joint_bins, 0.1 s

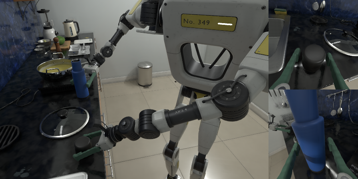R joints 121 133 -147 99 10 38 -125, 277 -659 104, 94 20 -26, 21 -98 0, 101. L joints 77 -15 -101 47 -7 -7 -108, 587 -327 34, 37 -78 -50, -90 -43 0, 93. Torso joints 546. Camera 902 163 640, -71 -47 -52, -54 84 -3

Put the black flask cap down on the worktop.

128 128 128 128 128 128 128 224 128 128 128 128 128 128 128 192 128
